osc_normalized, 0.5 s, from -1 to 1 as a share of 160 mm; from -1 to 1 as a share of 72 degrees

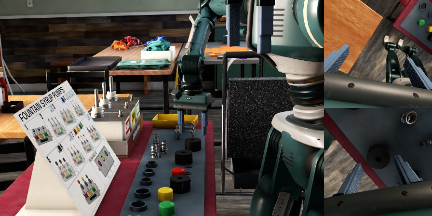R 194 -341 64, 0 0 -100, 76 -65 0, 64. L 321 340 409, 0 0 -100, 0 -100 0, 110. Base. Camera 679 1116 499, -25 -94 -23, -96 26 -3

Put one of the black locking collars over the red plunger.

[0.000, -0.006, -0.204, 0.000, 0.000, 0.000, -0.17, 0.000, 0.000, 0.000, 0.000, 0.000, 0.000, -1.00, 0.000, 0.000, 0.000]
